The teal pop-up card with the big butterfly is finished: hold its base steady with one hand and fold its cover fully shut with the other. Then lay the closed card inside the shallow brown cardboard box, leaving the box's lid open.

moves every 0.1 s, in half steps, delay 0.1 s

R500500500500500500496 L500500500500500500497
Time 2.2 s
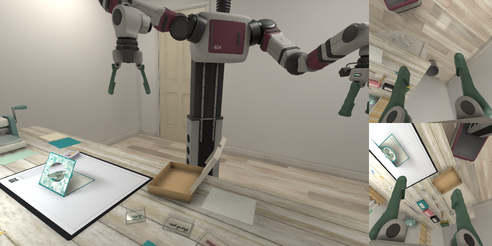C515 R450517402500600500596500528100e422432450 L624527384500600500596500528100e606488440

R489502499501510498500e509480491 L495502502498502504500
R475508497504524495490e514468489 L485506504493506510493
R459512494507540490500e514474489 L474510508489512519500
R444514492507556485483e508490493 L465512508487516525488
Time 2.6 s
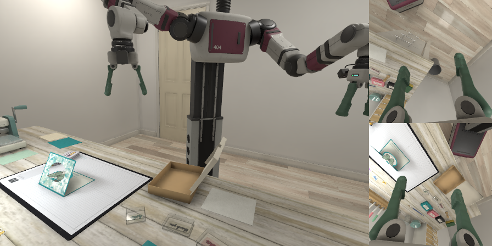C515 R446518401503600502599497515100e424429448 L622528385495600497597506525100e606490441

R433514492507564485500e489522510 L460512510485516528500
R433516493507564484484e476552524 L456512510484516530493
R434516496507564484500e478552523 L455510512482518529500
R438514496506564483494 L457508513482518529494
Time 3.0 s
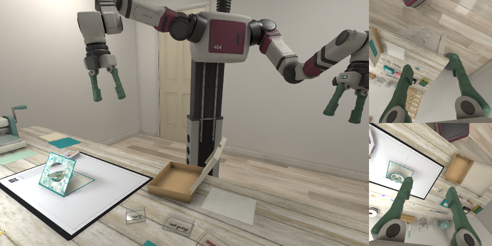C515 R432522400517598503593484468076e422433451 L613531387473595487595529510083e609497448

R440510497504562482500 L458508514481516531500
R444508498501560483492 L458506514481516531494
R444506498501558483500 L460502515482516529500
R441504499499558482492 L459498517482514529494
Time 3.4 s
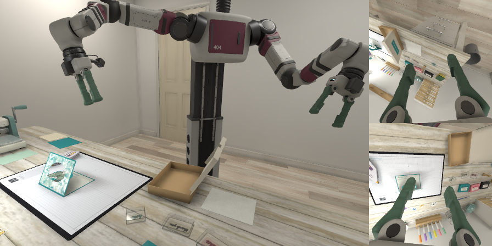C515 R418524399531595493565474429064e419441454 L603532390450584480587549493073e612503457

R440504501497556483500 L458496516480514530500
R439502503494554484493 L459494517480514530494
R441500504492552483500 L460492519480514530500
R441496504491552485493 L462490520480512530494
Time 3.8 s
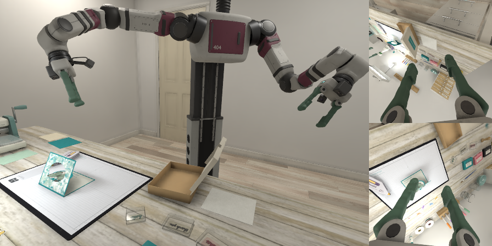C515 R405525400537589476525465410053e418446457 L594531394431567475572565476063e614508464

R439494507491550487500 L464488521480512528500
R436494510489550486494 L464486521480512528494
R438494511489548486500 L464484521480512530500
R438492511488546488497 L465482524480510530494
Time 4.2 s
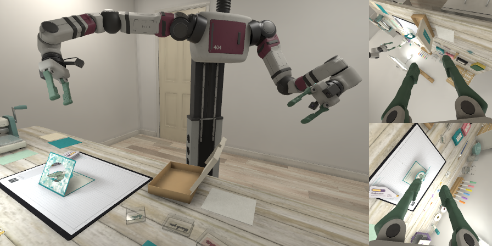C515 R391523402534582455485457411043e417450460 L586529398415546473553574459052e615511472

R448492509489538491500 L467480524480510530500
R462494507493528492500 L469478523478510529494
R479498503495516496500 L472478522480508528500
R493500501498506499500 L472478522480508528497
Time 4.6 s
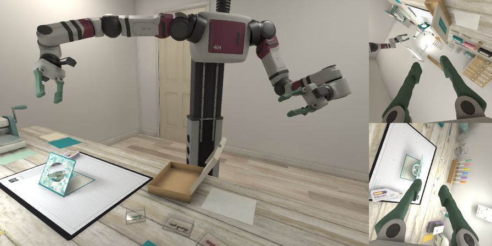C515 R381522404526577441460453421040e417453461 L579524404406522474533576444042e615514478

L476482520482508525500
R500500500 L484486515487506518500
L491490509493502510500
hold
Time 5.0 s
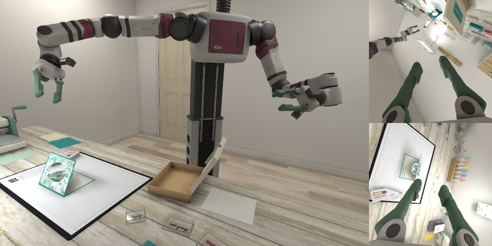C515 R381522404525576441459453422040e417454461 L574520407403503477518573434040e614515481

hold
hold
R500502500 L500504500
R500514500e500512500 L500514500e501514498
R500528500e500528500 L500528500e501530498
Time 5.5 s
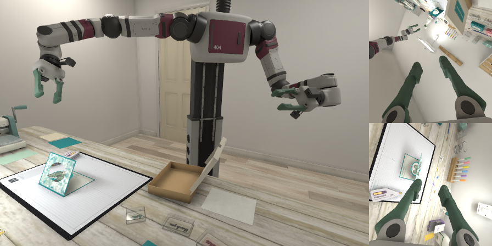C515 R381522404525576441459453422040e417454461 L574520408403502477517573434040e613516481

R500540500e500540500 L500540500e501540498
R501548498e501548498 L500548500e499540497
R500548500e501548498 L500548500e499540497
R500542500e500542500 L500542500e501540498
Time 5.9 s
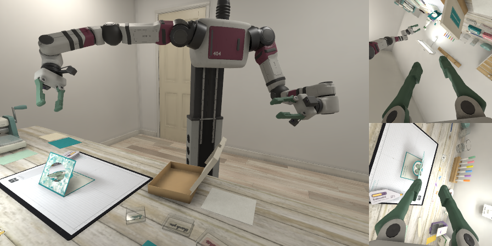C515 R381531404525576441459453422040e417463461 L574529408403502477517573434040e613523481

R500538500e500538500 L500538500e501540498
R500538500e500538500 L502538501e501540498
R500540500e500540500 L502542501e501540498
R500540500e500540500 L500542500e501540498
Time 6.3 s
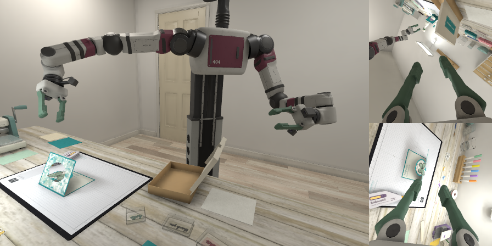C515 R381540404525576441459453422040e417472461 L574538408403502477517573434040e613532481

R500540500e500540500 L500540500e501540498
R500538500e500538500 L500538500e501540498
R500536500e500536500 L500536500e501540498
R500534500e500536500 L500536500e500540500
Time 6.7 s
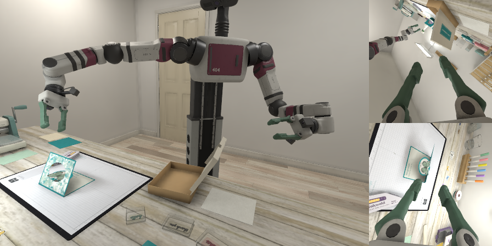C515 R381549404525576441459453422040e417481461 L574547408403502477517573434040e613541481

R499530502e499530502 L500530500e502540501
R499518502e499518502 L502518501e504528502
hold
hold
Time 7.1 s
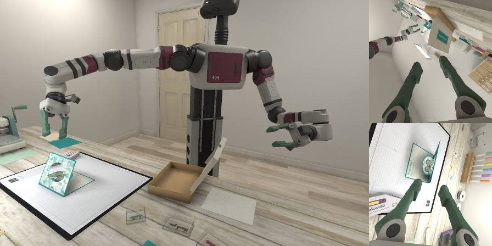C515 R380556404525576441459453422040e417487461 L574554407403503477517573434040e614549481

L499500502
hold
hold
R507516485500500500497
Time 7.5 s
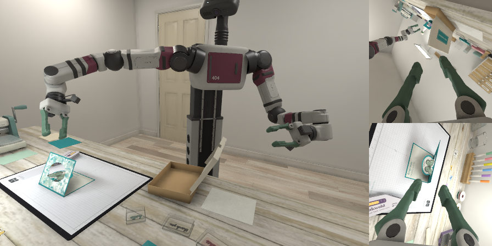C515 R381555404525576441459453422040e417487461 L574553408403502477518573434040e613549481

R513530471500500500491
R516540461
R515544458500502500483
R515544463
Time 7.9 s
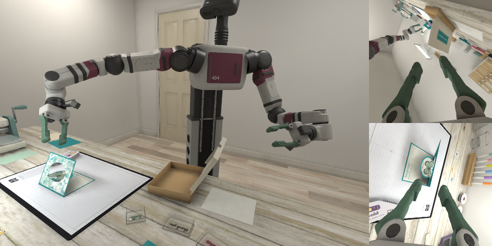C515 R383561398526576441459453422037e418493459 L574553408403503477518573434040e613549481

R512540468500500500487
R510534474
R510528478
R506516487
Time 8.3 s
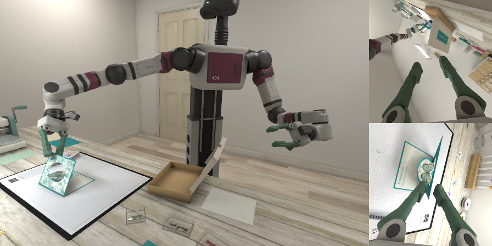C515 R386570391526576440459453422016e422503450 L574553408403503477518573434040e613549481

R502506496e500502500 L500500500
Re498500510
R499498502500500500484
hold
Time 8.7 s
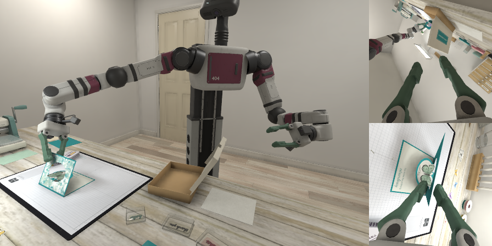C515 R386572389525576441459453422016e424505447 L574554408403502477517573434040e613550481

hold
hold
hold
hold
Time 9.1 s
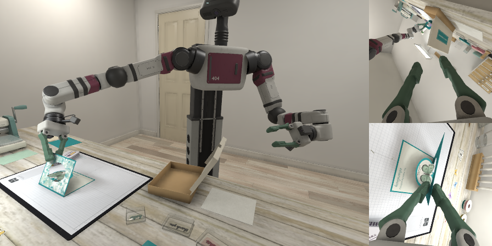C515 R386572389525576441459453422002e424505447 L574554408403502477517573434040e614550481

hold
hold
R500500500
hold
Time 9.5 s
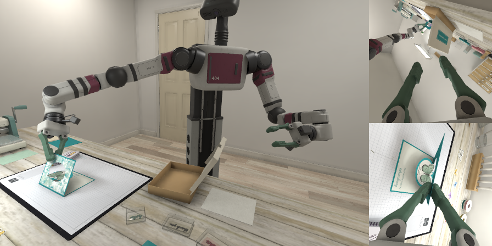C515 R386572389525576441459453422000e424505447 L574553408403502477517573434040e613550481

hold
hold
R500492500e498490505 L500492500e501488498
R500480500e498478505 L500480500e499476497
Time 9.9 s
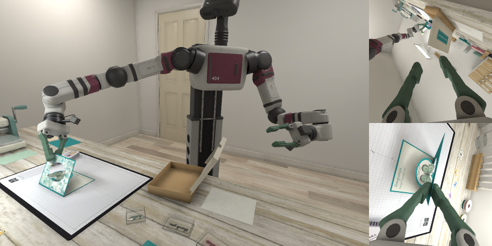C515 R386572389525576441459453422000e424505447 L574553408403502477517573434040e614550481

R499466502e498466504 L500468500e501464498
R501456503e493456515 L502458501e501460498
R502450501e490450522 L502450501e503458499
R502454501500500500500e495454511 L499454502e500460500
